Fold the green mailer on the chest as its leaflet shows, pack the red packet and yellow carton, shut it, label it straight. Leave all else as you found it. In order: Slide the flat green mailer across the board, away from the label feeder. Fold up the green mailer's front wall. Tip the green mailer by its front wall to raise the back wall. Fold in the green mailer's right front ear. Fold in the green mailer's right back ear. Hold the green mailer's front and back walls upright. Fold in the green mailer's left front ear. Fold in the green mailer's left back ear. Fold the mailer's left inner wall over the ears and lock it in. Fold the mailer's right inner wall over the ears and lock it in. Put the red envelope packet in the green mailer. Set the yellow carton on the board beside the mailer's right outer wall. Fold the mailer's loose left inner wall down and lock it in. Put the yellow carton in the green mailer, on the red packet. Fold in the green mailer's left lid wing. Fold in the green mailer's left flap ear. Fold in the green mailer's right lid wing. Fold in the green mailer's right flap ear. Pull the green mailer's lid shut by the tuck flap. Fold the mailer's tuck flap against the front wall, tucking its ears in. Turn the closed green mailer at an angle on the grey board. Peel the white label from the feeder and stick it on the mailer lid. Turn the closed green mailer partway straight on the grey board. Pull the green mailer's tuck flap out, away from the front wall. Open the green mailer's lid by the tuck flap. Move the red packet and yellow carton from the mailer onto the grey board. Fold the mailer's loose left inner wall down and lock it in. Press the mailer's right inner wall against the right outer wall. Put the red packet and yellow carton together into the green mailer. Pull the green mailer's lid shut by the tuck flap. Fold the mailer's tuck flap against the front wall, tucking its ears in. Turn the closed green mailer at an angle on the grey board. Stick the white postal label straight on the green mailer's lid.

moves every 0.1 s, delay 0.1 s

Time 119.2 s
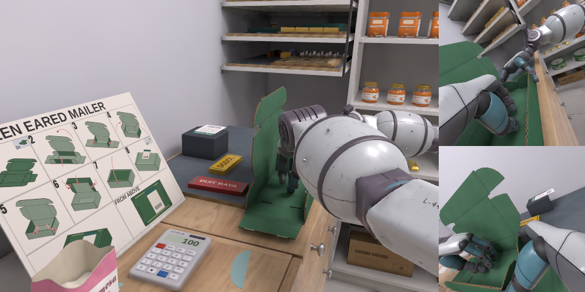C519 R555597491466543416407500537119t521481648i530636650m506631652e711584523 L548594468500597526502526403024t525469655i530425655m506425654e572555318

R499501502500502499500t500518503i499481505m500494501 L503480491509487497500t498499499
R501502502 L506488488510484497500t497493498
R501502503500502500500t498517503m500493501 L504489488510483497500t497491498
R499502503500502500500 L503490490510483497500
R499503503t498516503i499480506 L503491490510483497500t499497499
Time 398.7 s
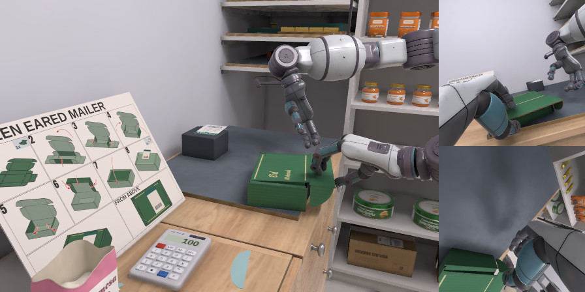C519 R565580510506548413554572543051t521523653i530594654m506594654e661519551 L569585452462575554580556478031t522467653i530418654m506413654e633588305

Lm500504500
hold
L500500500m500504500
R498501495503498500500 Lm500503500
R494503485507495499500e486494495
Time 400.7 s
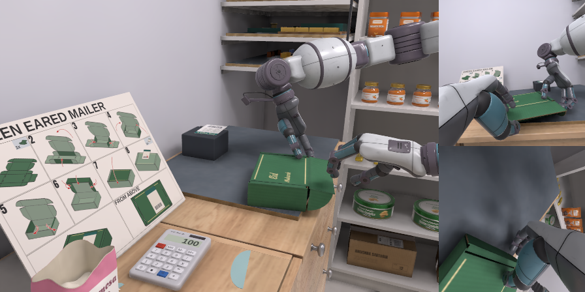C519 R560592494521564426548558565052t521522653i530594654m506594654e644514543 L574580442465573558589545497032t522468654i530416655m506416654e645590303

L486485476509488489500
L487484476509487489500e511504505
Rt503501500 L486483476509487489500e507504507
L487489481509487489500e509507513
Rt502501500 L490498489509488489500
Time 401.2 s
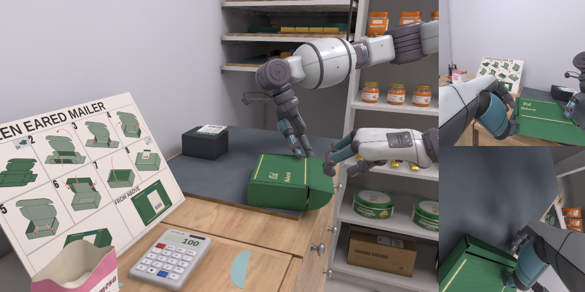C519 R560592494521564426548558565052t521521653i530594654m506594654e644514542 L567572430467570563594524523032t522468654i530416655m506416654e650592306

Rt502501501 L492504497508488489500
L493506500508488489500
L493506500509487489500
L494507499509487489500
Rt503502500 L494507499508488489500e512509530
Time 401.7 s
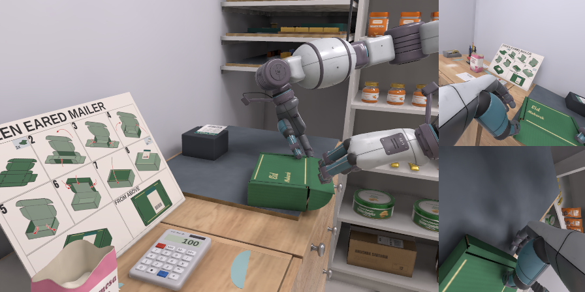C519 R560592494521564426548559565052t521521654i530594654m506594654e644514543 L563574428467566567590500544032t522468654i530416655m506416654e659597321

L493506499508488489500e509507529
L493506499509488489500e504506525
L494506500509488489500e496503518
L493507499508488489500e488502511
L493505499508488489500e483500508
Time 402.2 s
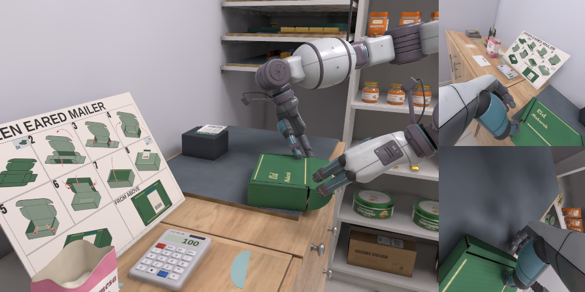C519 R560592494521564426548559565052t521521654i530594654m506594654e644514543 L560577428465562570576475560032t522468654i530416655m506416654e659600331

L493507499508488489500e483500506
L493506499509488489500e483500506
L494507508507491491500e478498504
Rt502502499 L496511522e472497503
L497510526e478498506
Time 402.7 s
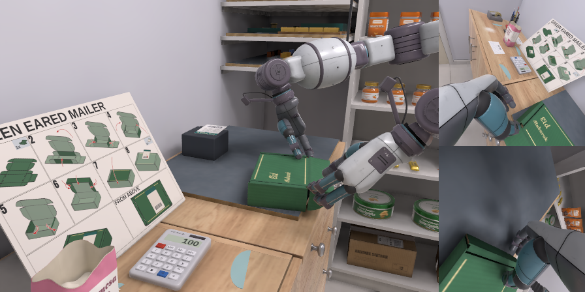C519 R560592494521564426548559565052t522521654i530594654m506594654e644514543 L556580430462558572558454567032t522468654i530416655m506416654e649599333

L499507515e491500506
Rt502503500 L500501504e498500503
L501500500e500499500
Rt503503500 Le500499500
hold
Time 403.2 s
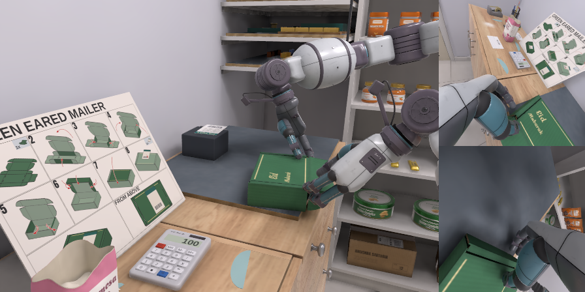C519 R560592494521564426548559565052t521522653i530594654m506594654e644514543 L556582436462558572558455568032t522468654i530416655m506416654e647599335

Rt502503500
R499501501498499499500 L499505501500503498500
R498501501495496498500 L497515501500509495500
R498502500492496498500 L495519501503513493500
R499503498490502500500 L496513501507512495500e497495476
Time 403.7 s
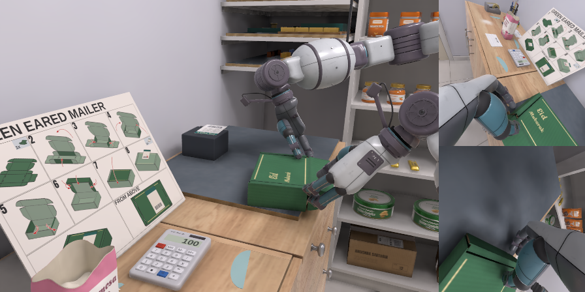C519 R560592494525560424547561564052t522522653i530594654m506594654e643516541 L556586436470560574561452563032t522468654i530416655m506416654e646598331

R502504497488507502500 L498507502511510496500
R504504497488509503500 L499505502512509497500
R504506497491509503500t502500501 L500506502513506499500
R502508498497508504500 L500507500513500503500
R501509498501506503500 L501510498510496504500
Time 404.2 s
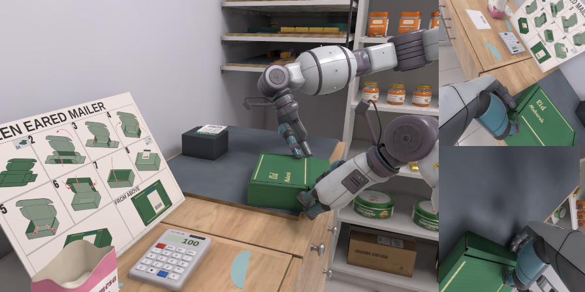C519 R560593492513547413551572547051t522522653i530594654m506594654e651521544 L555590438485546588566439543032t522468654i530416655m506416654e651597322

R501507498 L501510499i500500499
Ri500501501 L500510500
R500507498t504505500 L499510501t499499500
Ri500503501 L499509501t497498499
Rt505506499 L500507501
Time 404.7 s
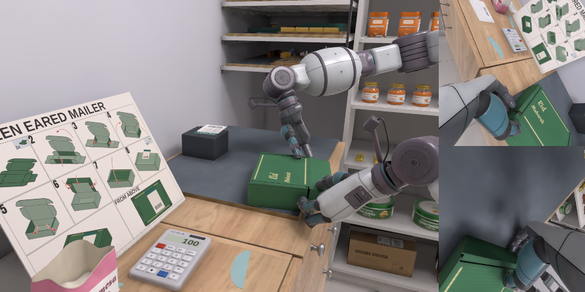C519 R560594493509548413551573546053t519519654i529591654m506594654e652521545 L556593437480538590567438541036t525472654i530416654m506416654e657597320

Rt506508499i501505500 Lt494494499
R499506497 Lt493493499
Rt506509500i501507501 Lt491492498
R500506497501501500500t507510500 L499505502501499501500t491491498e503500499
R500506497502503502500t507510500i501507501 L499507502503497502500t490491498
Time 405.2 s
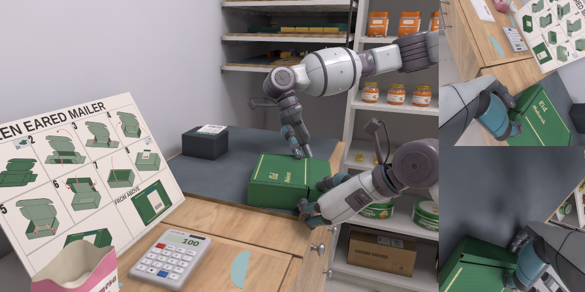C519 R561594493509549413551573546053t519519653i529591654m506594654e653521545 L556593437480538590567438541036t526472654i530416654m506416654e658597320

R501506497503505503500t507510500i502507501 L500508502505496503500t490490498
R501506497503506503500t508511500i502508501 L501508502506496503500t495491498i500502500m500501500
R501506497503507503500 L500508502506496503500t497492499
R501507497503507503500t508512499 L499508502506495504500
R501507497504507503500t508512499i501509501e511498506 L499508502505495504500e522501505
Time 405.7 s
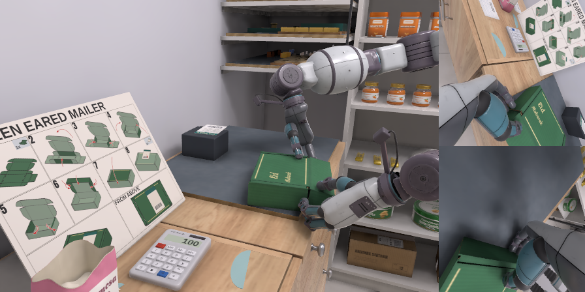C519 R561594492497552415550574544053t521520654i530592655m506594654e659521549 L556594437473527592567437538034t526471654i530417654m506417654e668598321

R501507497504507503500e510497506 L500507502506495504500e517500502
R500507497504507503500 L499506503506495503500e516500502
R500508497503507502500t507513499i501509500m500500501 L500506503506495503500
R500508497502505502500t507513498 L499506504505497503500t495492498
R499508498501503501500 L499507504504498501500
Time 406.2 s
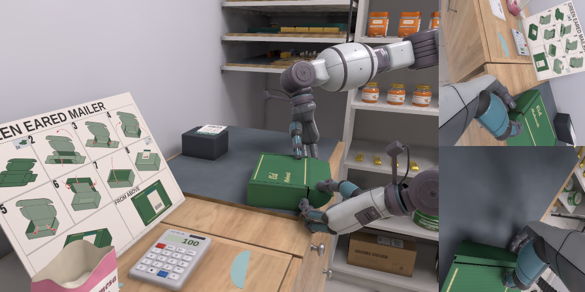C519 R561594492485557419550575544054t521520654i530593655m506595654e664519552 L556594437464516592568437538034t527472654i530418654m506416654e676598323

R498508498499499498500t507514498 L498505504500501498500
R496509499496494494500m500498501 L497504504493506495500
R495509500494490492500t506514498 L496502503488509493500m499501500
R495510500493489491500t506514498i500508500m500497500 L495501502486510492500
R495510500493488491500t506514498 L495501502485510492500t495493499i500501500e449495490
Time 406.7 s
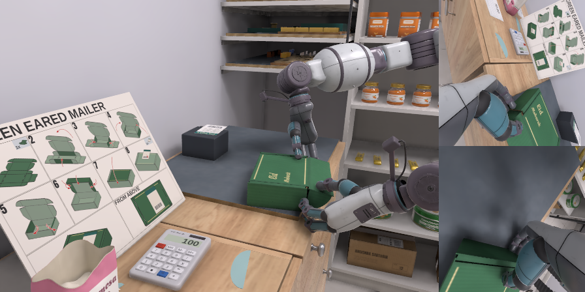C519 R561594492496554416550574545053t522521653i530594654m506594655e658520549 L556594437471526592568438539034t527471653i530418654m506417654e664597319

R496510500493488491500m500500499 L495501502484510492500t495492499m500501500e447494494
R496510500494487491500i501508501 L495501502483510492500t495493499e448494499
R496510500494487490500t506514499 L495501502483510492500e450494505
R497510500495490492500 L496502502486508493500t495493499i500499500e460494506
R499509499497495495500i501507501
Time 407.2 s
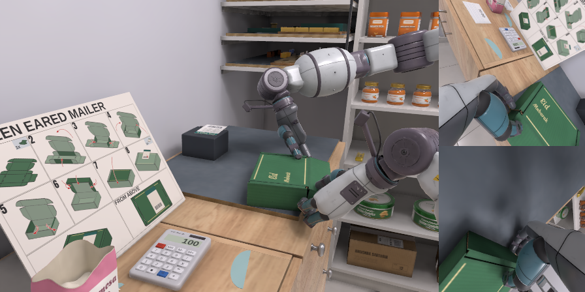C519 R560594492522542412550572547052t521522653i530595654m506594654e644521540 L556593437491551585566439544033t527471653i530419654m506418654e640594318

hold
Rt508513499 Lt494495499i500498500m500498500
L499505502t493495499
R500508499500498498500 L498504502497501500500t492494499
R500508499499496497500 L498502502495502499500t491493499
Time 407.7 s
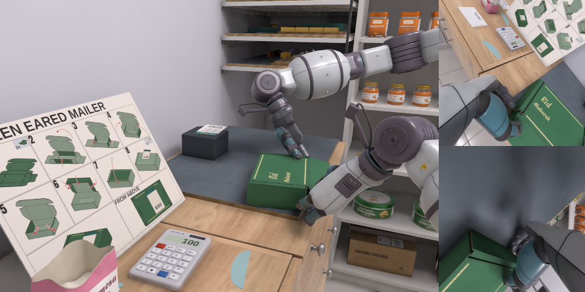C519 R560594493525540412550572547052t521522653i530595655m506594654e642521539 L555593437494554584566439544036t526472654i530416654m506416654e638594319

R499508499499496497500 L498502502495503498500t490492499
Ri501506500 L499503502
L500504501t491491498
R501507499500500499500t508513498
Ri502505500 Lt491491498
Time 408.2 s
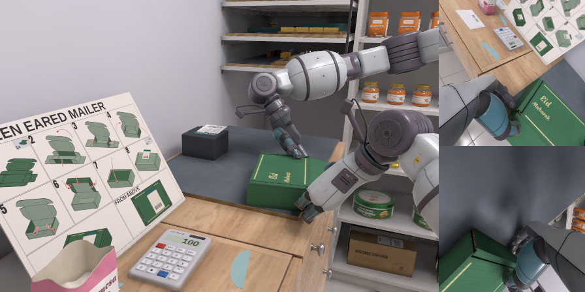C519 R560594493529538412550572548052t521522653i530595655m506594654e640521537 L555592437497558582566440545034t523470654i530416654m506416654e635593320

hold
Rt507512498i501504500 Lt491491498
L499503500
Rt507511498i501503500 L499502500t491490497
R500507499
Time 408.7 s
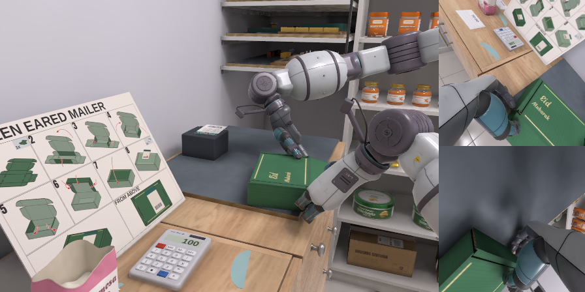C519 R560594492529538412550572548051t522523653i530595655m506594654e640521537 L555591437497558582566440545033t521469654i530416654m506416654e635593320

Ri501503501
Rt507511499 Lt494491497
Ri501502501 Lt495491498i500500501
Ri501502500 L499504500
L499503500
Ri501502500 Lt496492498i500501500
Rt507511499 L499503500
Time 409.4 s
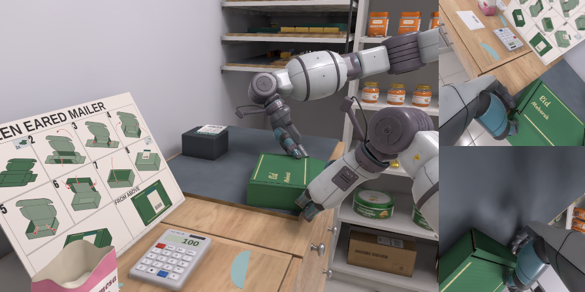C519 R560594492529538412550572548051t522522653i530595655m506594654e640521537 L555591437497558582566440545032t519467653i530415655m506416654e634593320

Lt497493498
Ri501501500 Lt498493498
Li500502499
L499503500499500500500t499493498
hold
Rt507510499 L499502500
Lt500494499
hold
Ri500501499 Lt501495499
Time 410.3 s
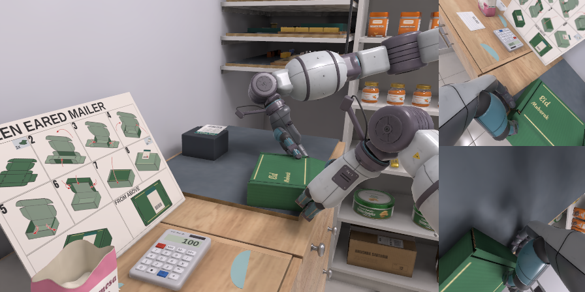C519 R560594492529538412550572548051t522522653i530594654m506594654e640521537 L555591437497558581566440546030t520466653i530416654m506416654e634593321

Ri500500499
R501507499501500499500t506510500 L500504500498498502500t501496500i500502500
R501507499501501500500i500501500 L501505499496493504500
R501508499502502501500 L503507499494489506500t501496499i500500501
R501509499502503501500 L503509501494488508500t501495499i500499500
R501509499502502500500i501502501 L503510502493488508500e512507513
Rt507511499 L503510502493487507500t499492499e510507516
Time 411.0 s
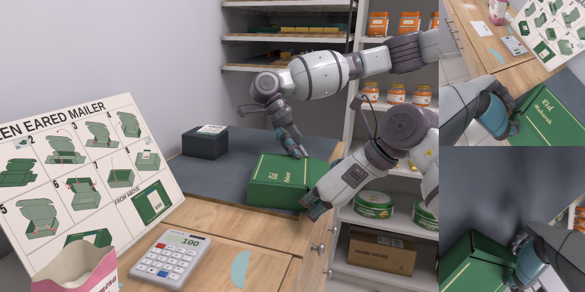C519 R560594493525540412550573547052t521521654i530593654m506594654e643522539 L556591436480562576564449558034t523471653i530417655m506416654e639595324

L503510504493486506500i500499500e510507520
L503510505492486506500t496490498e510507523
Rt508513498 L502511505491486506500t495489498e509507525
Ri501503500 L501512505491485506500t494489498e507506525
Ri500504500 L500513505492488505500t493488498
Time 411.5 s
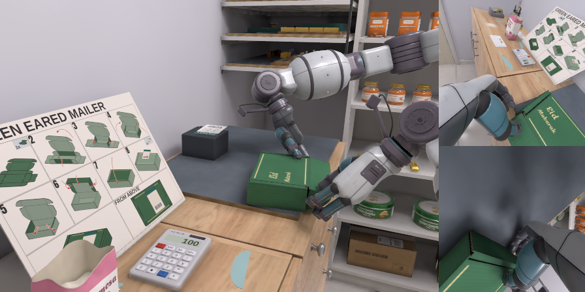C519 R560594493525540412550573547052t521520653i530592655m506594654e643522539 L559591435459565564554461574035t526471654i530416655m506416654e644598333

L497513506494493503500t491488497
Rt508514498 Lt490488497
Ri500505500 Lt490488497
Lt489488497
Rt509514499i500505501 L492513504496501498500t489488497
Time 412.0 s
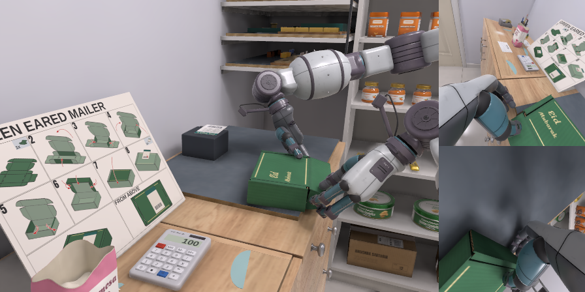C519 R560594492525541412549573548052t520521653i530593654m506594654e643522539 L560590435452564560550464579033t525470653i530416655m506416654e645599335

L490512504497506496500t488487497
R498508499t510514499 L488511503497509494500
Rt511515498 L488510502498511493500t489488497
R498507500 L489509503499512493500t490487497
Rt512515498i501504500 L489508503499512494500e482494488
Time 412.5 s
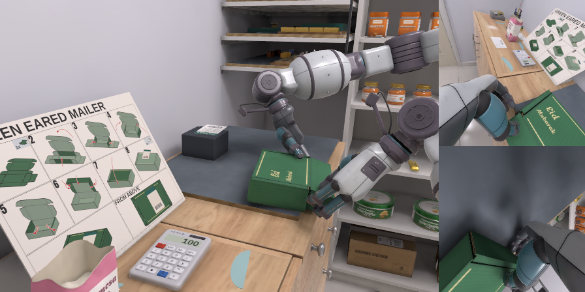C519 R560594492525540412549573548052t519521653i529594655m506594654e643522539 L558590436467566567558458570033t520469653i530416655m506416654e641597331

R499506500501501499500t513515498 L491508502502512495500
R499506500502502499500 L493508501507510495500t493487497
R500506500502503500500 L495509500511509496500t495487497
R500505500502503500500 L496508501513509497500
R500505500502503500500i501502500 L496507500511507498500t495489497
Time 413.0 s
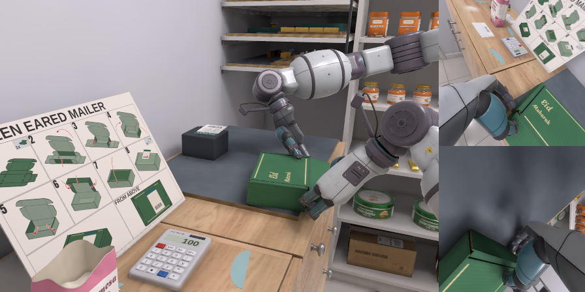C519 R560593492522541412550573547052t523522653i530595655m506594654e645521541 L556590437486558580565444552030t519467653i530416655m506416654e640595322

Lt496490498
Rt508513499 L499504499501501500500t497491498
Rt508513499i500501500 L499504500t498492498
Ri500499500 Li500501500
R500506500502503500500t507513499 L499505500502499501500t499494498
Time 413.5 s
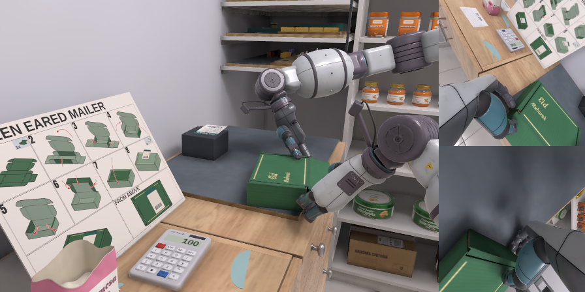C519 R560593492521542412550573547052t523523653i530596655m506594654e646521541 L555591438491552585566439544029t518465653i530415655m506416654e641595320

R502506499505508504500 L500505500506496503500
R504505499507512506500t507512498i500499500 L502505500510493505500t500495499i500501500e532504494
R505504499508514507500i500499500 L502505500512492507500t501495499
R503505499506511505500 L501505500510494506500t502496499
R502505499503506502500t507512499i500498500
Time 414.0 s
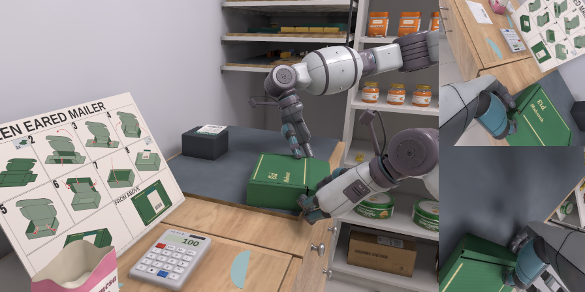C519 R561593492502551414550574545051t523523653i530595655m506594654e657521548 L556591437480538590567438541029t519465653i530416655m506416654e655596318

Rt506511499 Lt502498500
R499506500501501499500t505511499 L498503500500499500500t502499500
Lt502500500
Ri499498500 L500502501
Rt505511498 L499503501t501500500
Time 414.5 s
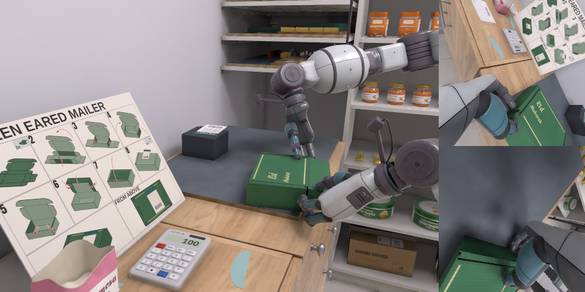C519 R561593492498552415550574544051t522522653i530595655m506594654e658521549 L556591437478535591567438541029t521465653i530416655m506416654e656597318

R500506500 L499504501t500501500
R500507500 L499506501
R500507499 L500506501t500501500
R499507500499497497500i501498499 L499505501497502498500
R497508500496492494500e480500489 L498504502491505495500t498500501
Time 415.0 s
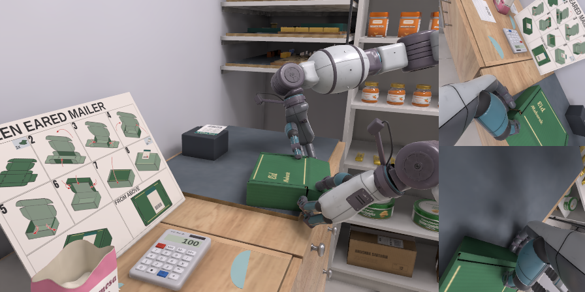C519 R561594492499552415550574544052t522521653i529594655m506594654e657521548 L556592437478535591567438541031t524467653i530416655m506416654e656596318

R496508500495488491500t505513499 L496503502486508493500t496500501
R495508500494487490500i500499500 L495502502484509492500t495500500
R496508500495489492500 L496503503487508494500t494499500
Ri500500501 L498504503492505497500t494497499
Rt507514499 L500505503t494496499
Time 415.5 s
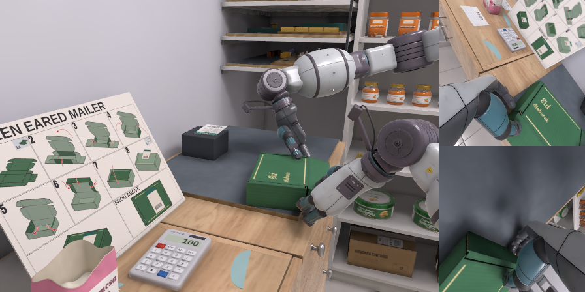C519 R560594493520542412550573546052t520521653i529592654m506594654e646521541 L555592437493554584566440544035t524471654i530416655m506416654e639594319

Ri501501500 Lt493495499
hold
Rt508515499i501502500 L499505502t492495499
R500506498 L499502502499500500500t492495499
R500505499 L500499502500499501500t491494498
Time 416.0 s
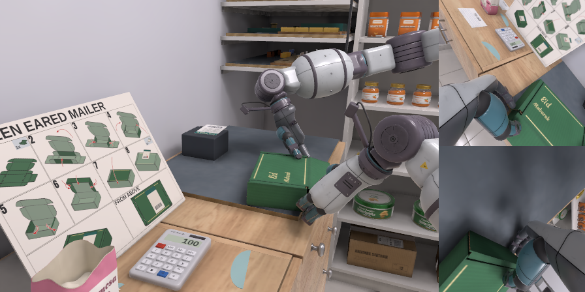C519 R560594493520542412550573547052t520521653i530593654m506594654e646521541 L555592437494554584566440544034t524470654i530416655m506416654e639594320

R500504499t508515498i501502500 L500495502501498501500e501501499
L500494501502498501500
R501503499 L499494500
R501504499 L499497500501500501500t500499500
Lt505502501
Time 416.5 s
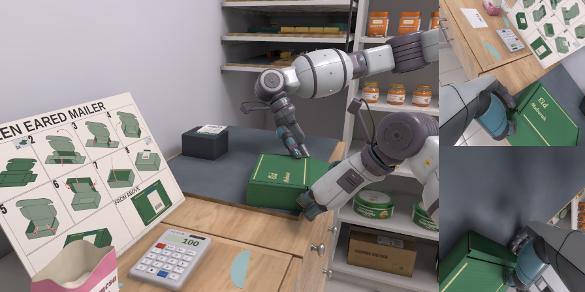C519 R560593492520542412550573547051t522523653i531595654m506594654e646521541 L555589437491552585566439545029t515465652i530416655m506416654e640595320

Lt506503501
Ri499500500
Rt506512499
Ri499499501 L500502501
L500503501
hold
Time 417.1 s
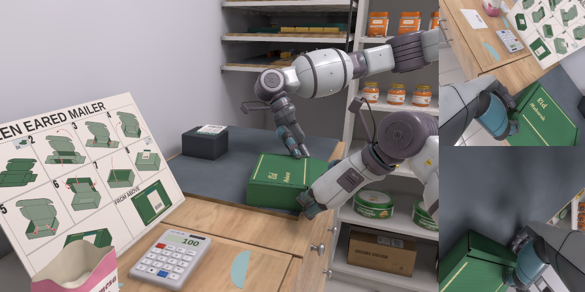C519 R560593492520542412550573546051t522523653i530595655m506594654e646521541 L555589437491552585566440544031t521468653i530416655m506416654e640595320

Ri500499500
hold
Rt506511498i500499499
R501505499502501499500 L499502501501499500500
R502505499503504501500 L500505501504498502500i500499500
R502505499504507503500t506511499 L501507500507496503500
R503506499505508504500t506511499 L502508500508495504500
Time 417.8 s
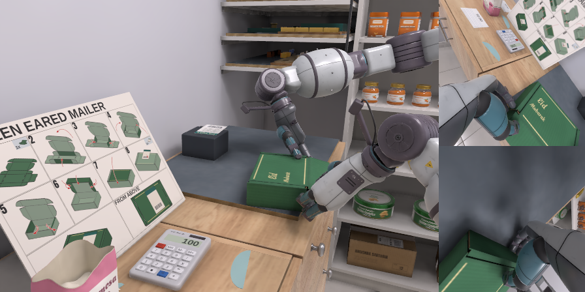C519 R560594492517544412550573546052t521522653i530594654m506594654e649521543 L555590437488549586566439543032t521468653i530416655m506416654e645595319

R503506499504507503500i500499500 L502507500507495504500
R501507499503504502500 L500508501i500501500
L499508501t500501500
R500508499t506513499 L498508501t499501500
Ri501500500 L499508501
